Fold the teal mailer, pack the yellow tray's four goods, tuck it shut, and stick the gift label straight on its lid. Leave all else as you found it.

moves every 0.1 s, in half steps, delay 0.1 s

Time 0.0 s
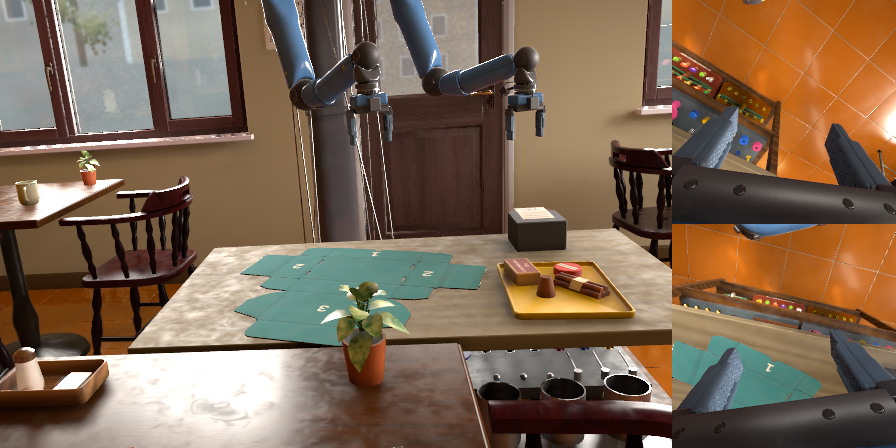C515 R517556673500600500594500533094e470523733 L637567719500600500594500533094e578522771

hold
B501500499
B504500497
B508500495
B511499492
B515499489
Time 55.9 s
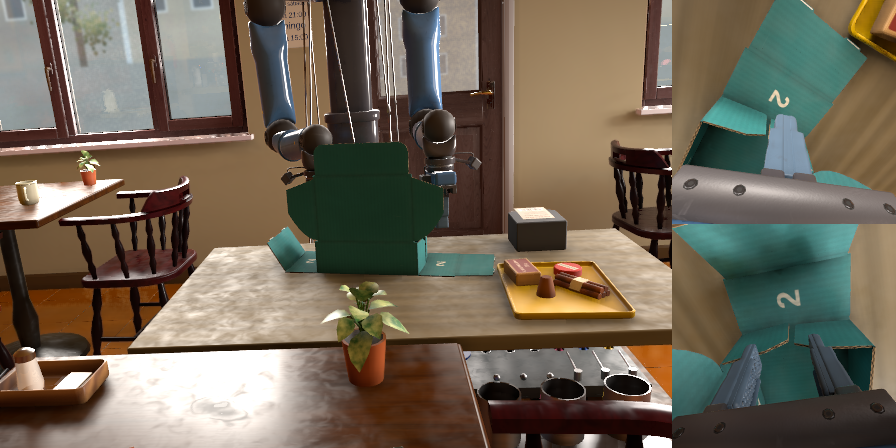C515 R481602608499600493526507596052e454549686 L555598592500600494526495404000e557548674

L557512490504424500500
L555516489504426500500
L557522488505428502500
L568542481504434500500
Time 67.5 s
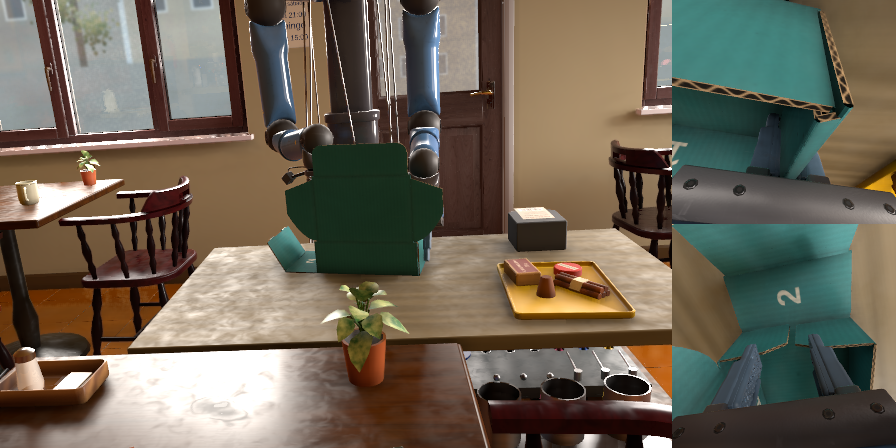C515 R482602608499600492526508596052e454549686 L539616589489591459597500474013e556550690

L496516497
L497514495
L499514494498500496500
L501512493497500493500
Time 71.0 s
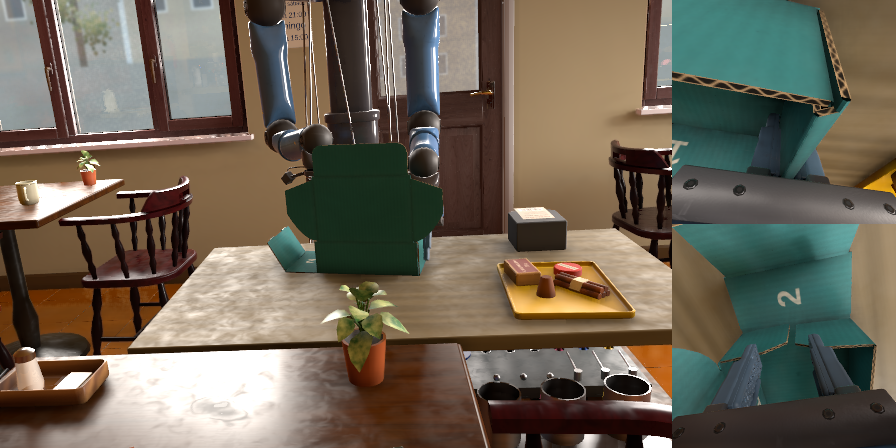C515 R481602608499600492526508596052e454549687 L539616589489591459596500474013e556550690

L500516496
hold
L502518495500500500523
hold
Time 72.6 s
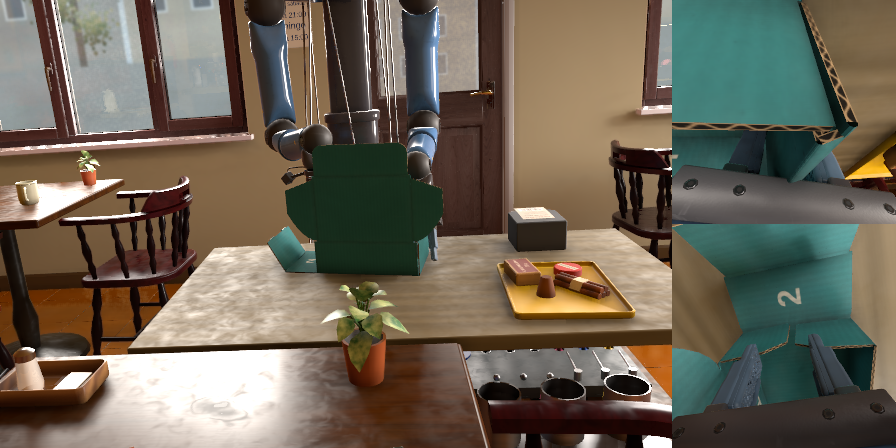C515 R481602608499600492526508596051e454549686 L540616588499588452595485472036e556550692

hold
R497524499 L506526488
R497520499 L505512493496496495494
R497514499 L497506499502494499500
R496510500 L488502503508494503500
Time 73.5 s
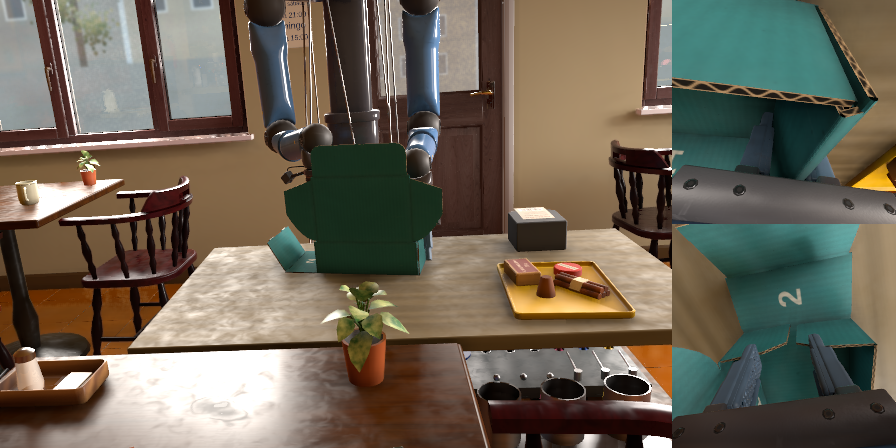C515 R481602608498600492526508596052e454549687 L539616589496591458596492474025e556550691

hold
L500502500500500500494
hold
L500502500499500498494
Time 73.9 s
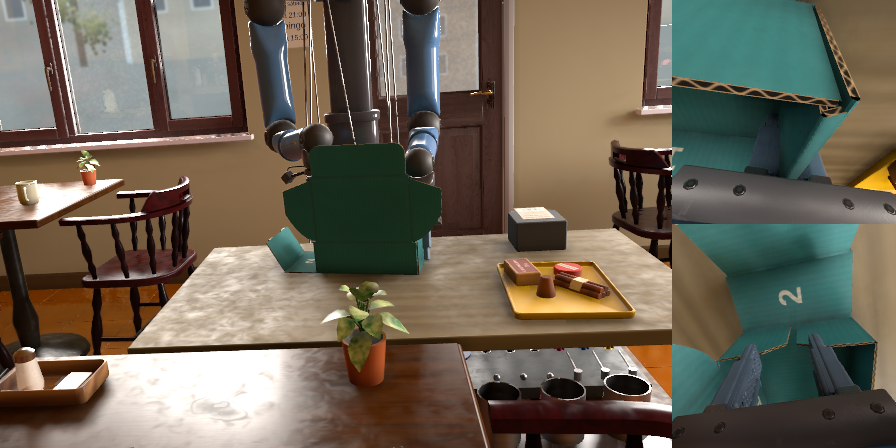C515 R481602608498600492526508596052e454549687 L539616589494591458596494474015e556550691

hold
hold
hold
L503506496497500495500
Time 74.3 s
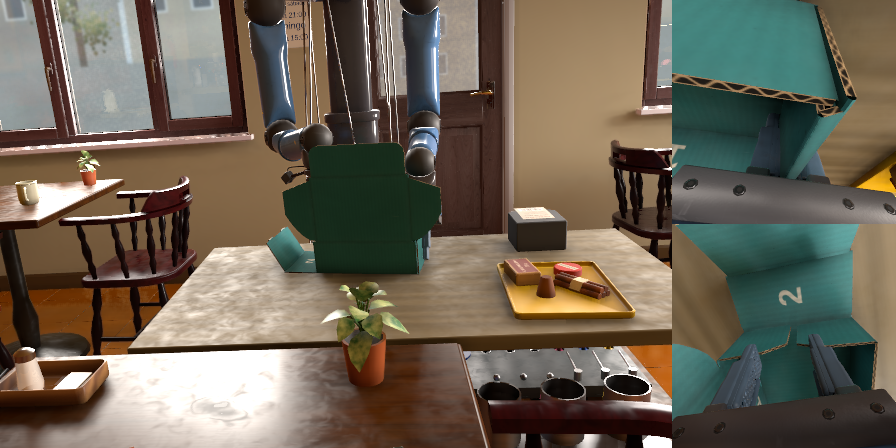C515 R481602608498600492526508596052e454549687 L539615589492591459596496474013e556550691

L502506495498500496509
L502506495
L502508495
L502508495
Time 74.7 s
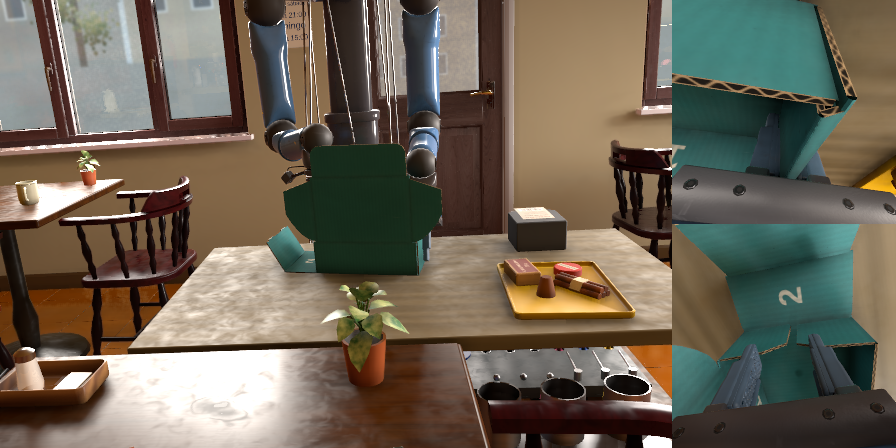C515 R481602608498600492526508596052e454549687 L539616589492591459596496473014e556550690

L501510497498498496509
L501512497
L501514497
L501516497
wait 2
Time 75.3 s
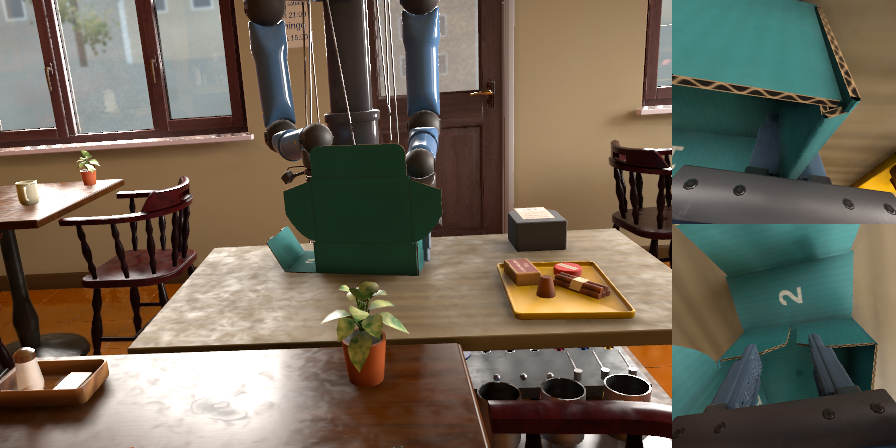C515 R481602608498600491526509596052e454549687 L539616589493591458596495474015e556550690

L501512497499500498510
L502510495499500498503
L502508495
hold
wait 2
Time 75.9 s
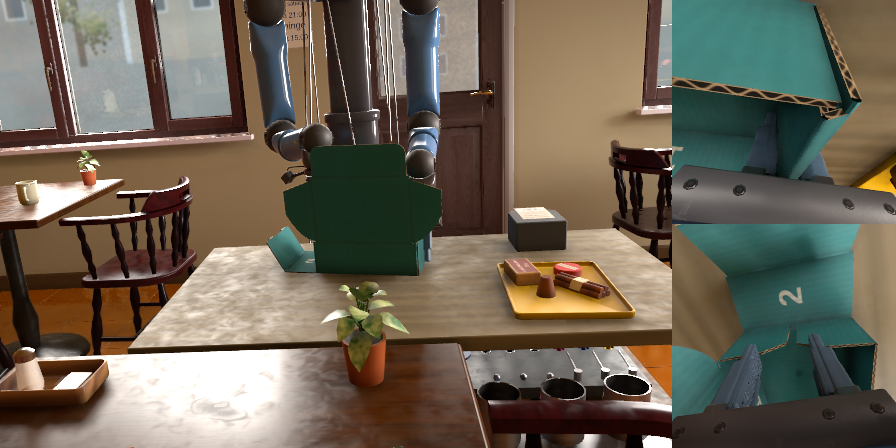C515 R481602608498600492526509596052e454549687 L539616588493591458596495474018e556550690

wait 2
L501508497
L500512496
L500516496
L502518495
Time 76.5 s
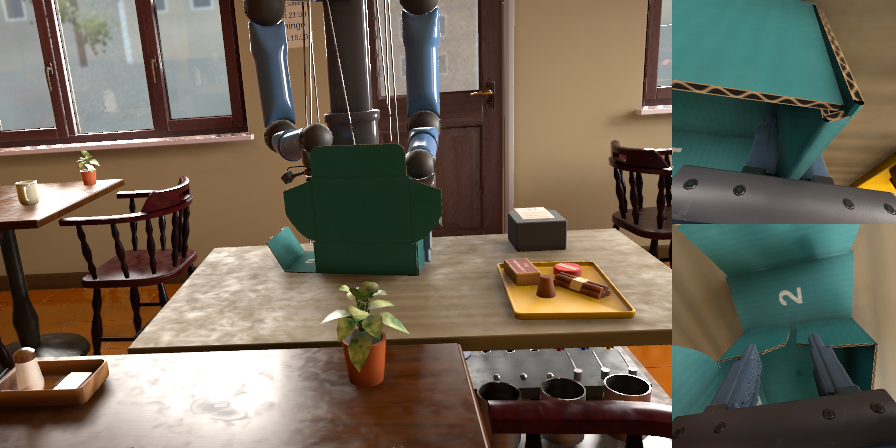C515 R481602608498600491526509596052e454549687 L539617588494591458596494474018e556550690

L502520495
L502520495
hold
hold
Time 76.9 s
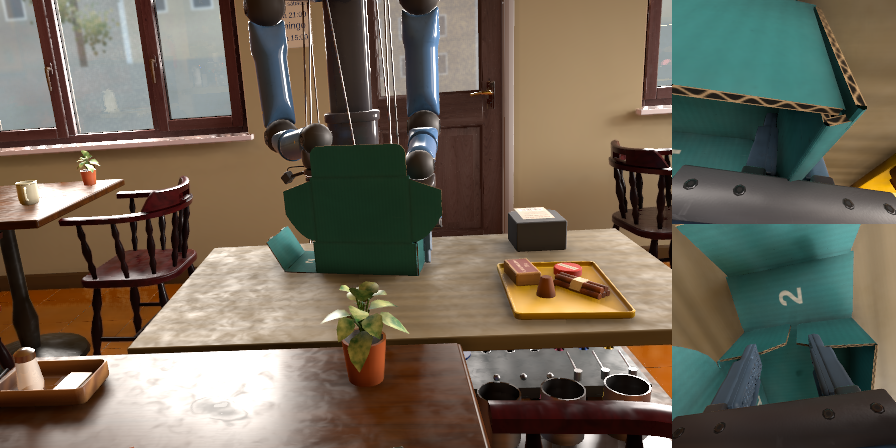C515 R481602608498600491526509596052e454549687 L539617588494591459596494474018e556550690

L499510494496500502509
L499500494495500503500
L500496491493500499500
L501494493493500495500
L501494493491500491500
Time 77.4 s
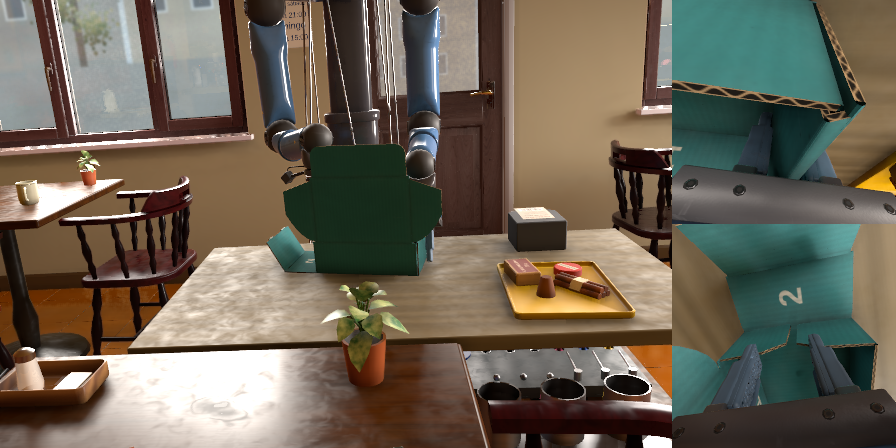C515 R481602608498600492526509596052e454549687 L539616588495590456596493474027e556550691

L503494492489500490500
L502496495490500489500
L500498496493502490500
hold
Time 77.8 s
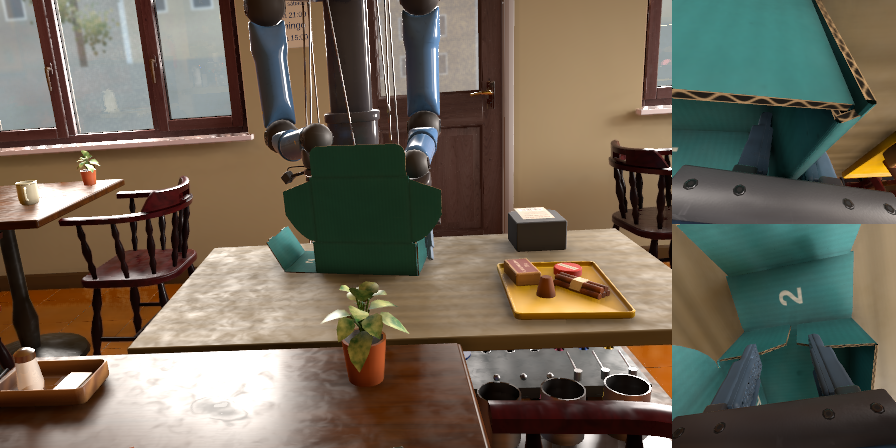C515 R481602608498600492526509596052e454549687 L539615587501587450595484474027e557550692

hold
L503500496
hold
L503502496
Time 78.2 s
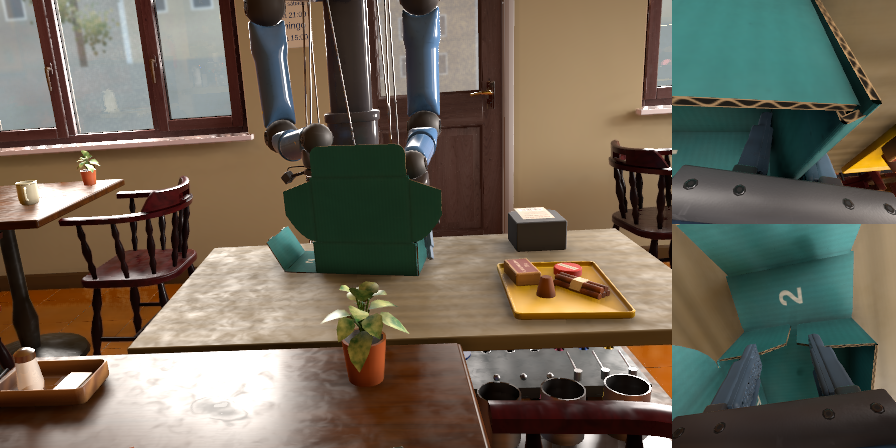C515 R481602608498600492526509596052e454549687 L540615587502586450595483474027e557550692

L501506497
L501508497
hold
L502508499
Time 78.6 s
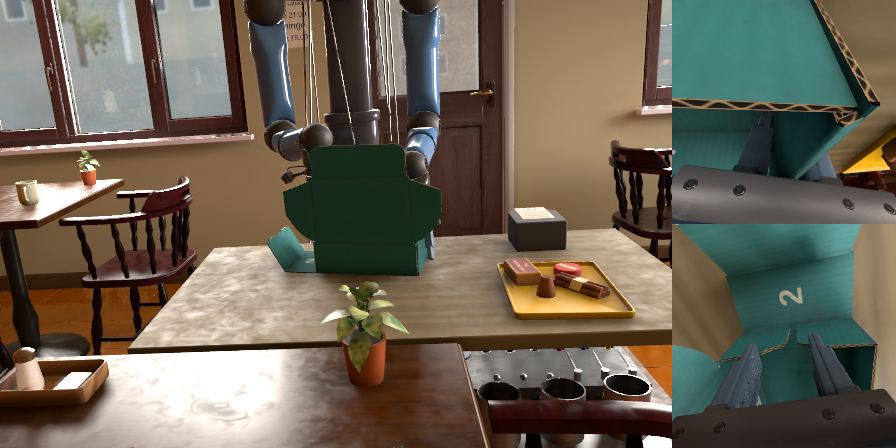C515 R481602608498600491526509596052e454549687 L540615586502586449595483474027e556550692

L502510499
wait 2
L502514499
L501518497
L501522497
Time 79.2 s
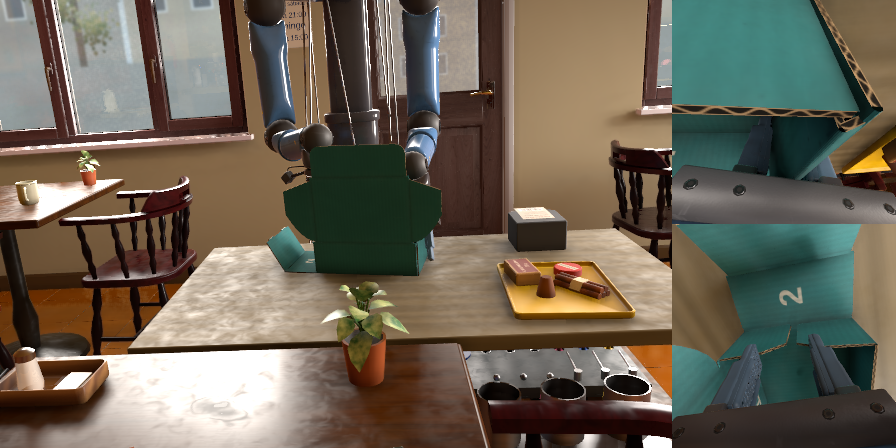C515 R481602608498600491526509596052e454549687 L540616586502586450595483474027e556550692

L503526496
L502528495
L502532495
L502534495
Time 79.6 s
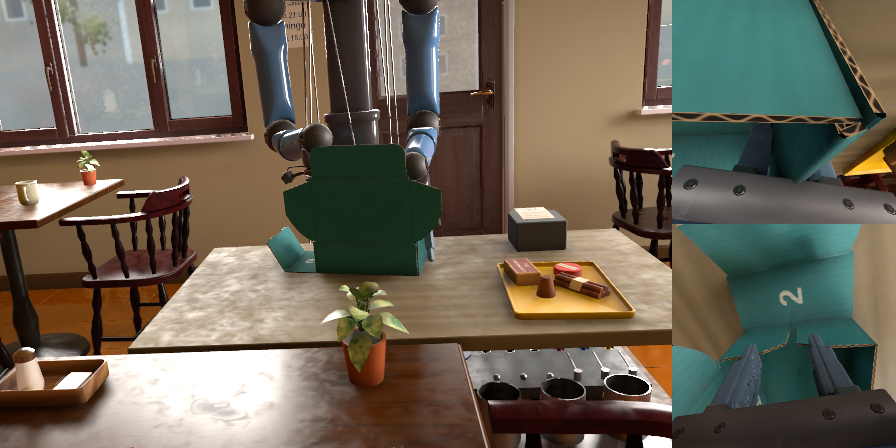C515 R481602608498600491526509596052e454549687 L540617586502587450595483473027e556550691

L501532493
L501530493
hold
hold
R497484508 L499518494
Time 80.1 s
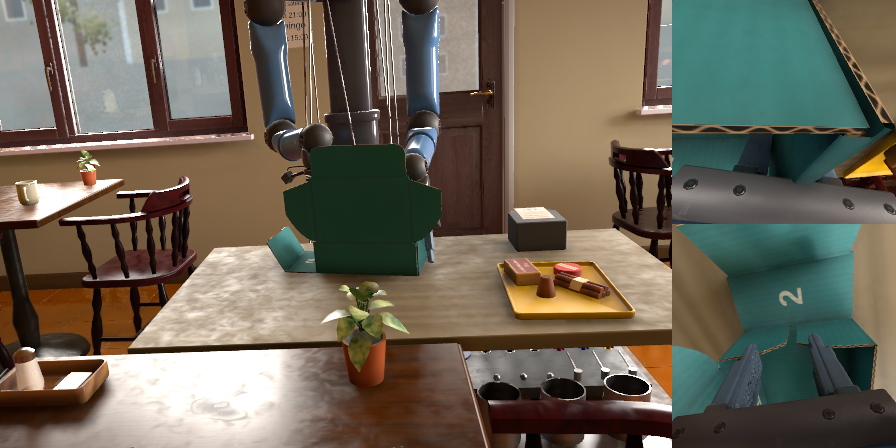C515 R481602608498600491526509596051e454549687 L540617587502587451595483473027e556550691

R492462515502502499496 L499508494
R479460517502522490500 L500500496497500504500
R464472522505546482500 L499496498500500509496
R454484524504558476496 L495502509508500512500
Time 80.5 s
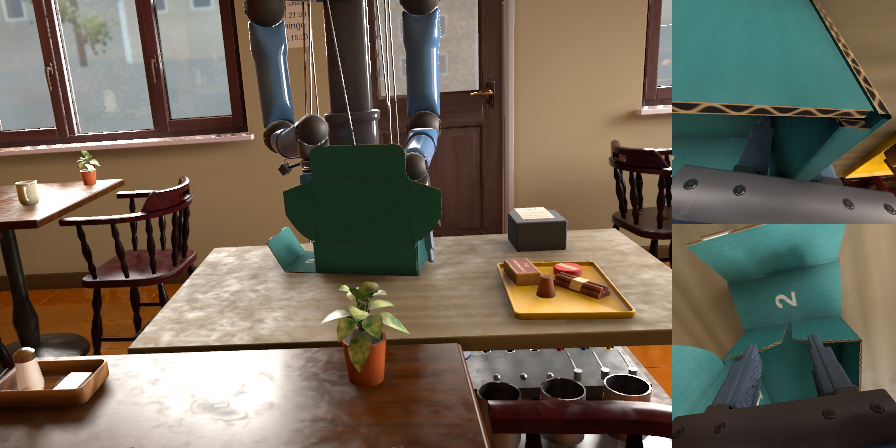C515 R477595611502600493538506592047e451550692 L539616586500588452595485473027e556550691

R452492525505562473500 L493508517514498515500
R452494525505564473496 L494508514512498516500
R453496522505564473500 L499508507507500514496
R454498520505562473496 L501508502
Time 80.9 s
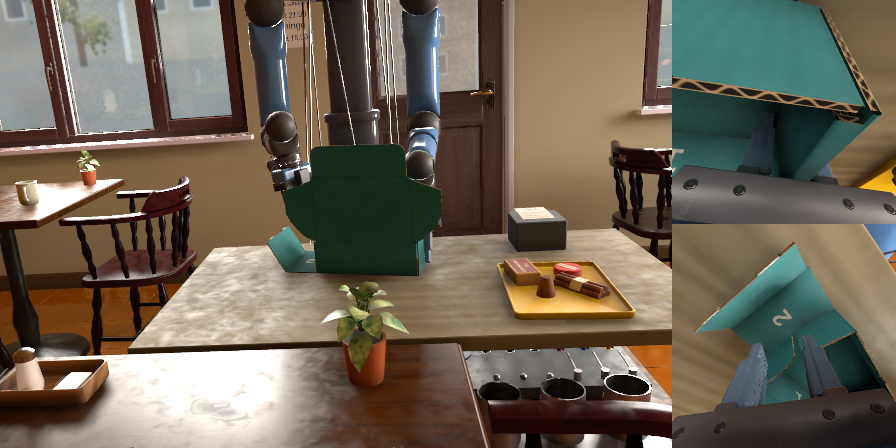C515 R467593617519598491576491564039e449550702 L538617588491591459596498473019e556550690

R452500516506562475500 L501508502499500503496
R452504512506562475496
R452510507503562474500 L501506502498500501496
R452522501503564474496
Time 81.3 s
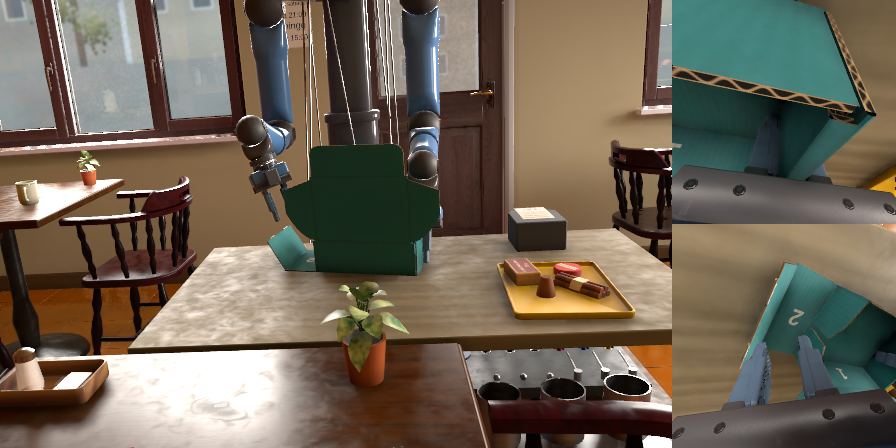C515 R456593620533593482593471521031e451549709 L538617589489591460596500473014e556550690

R453530494506562475500
R461528492504550480496 L501506502500500500496
R472522491502536486500
R485514496501520493496
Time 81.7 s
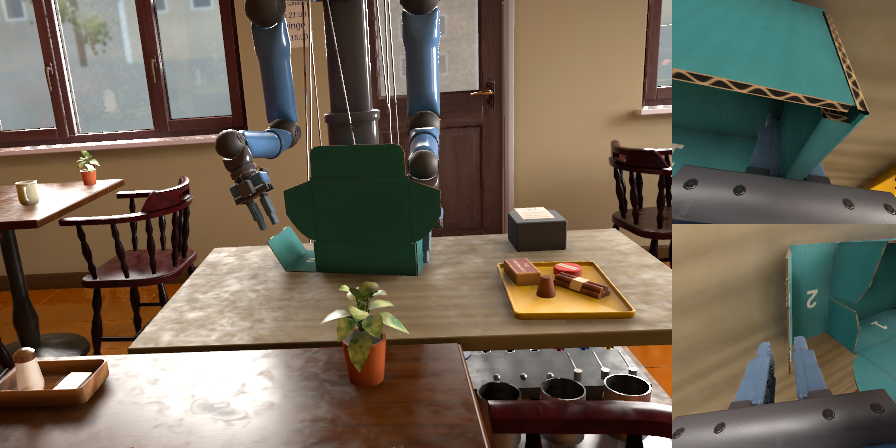C515 R447599619538587470587455481023e454549711 L538617589489591460596500473014e556550690

R495504498
R500500500500500500496
hold
R502500499500500500496
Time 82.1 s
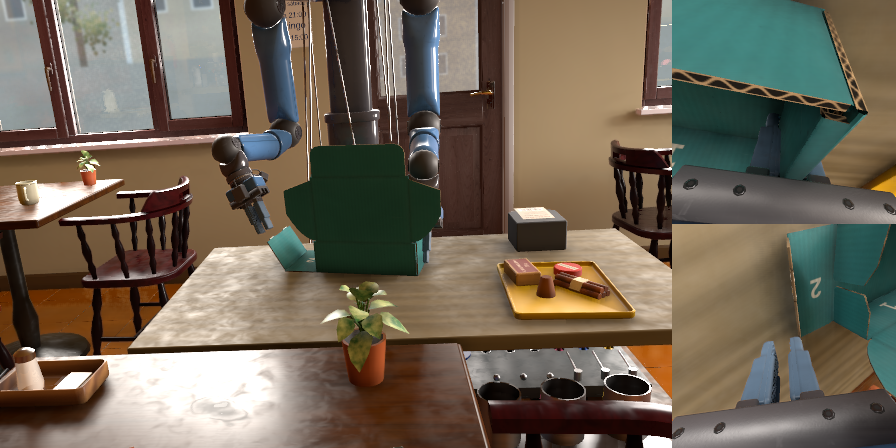C515 R445600619539586468585453476015e454549711 L538617589489591460596500473014e556550690

hold
R500500500500500500497
hold
R502500499500500500497
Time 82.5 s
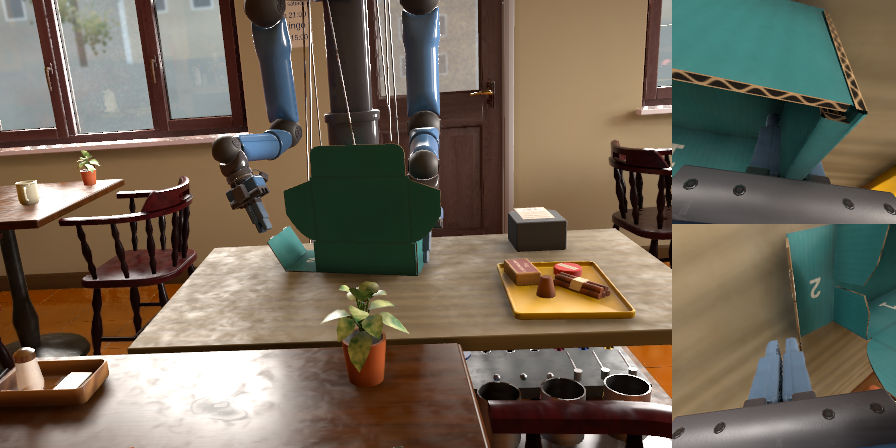C515 R445600619539586468585453476007e454549711 L538617589489591460596500473013e556550690

hold
R504506500
R521536501496504497500
R538566502493508495500
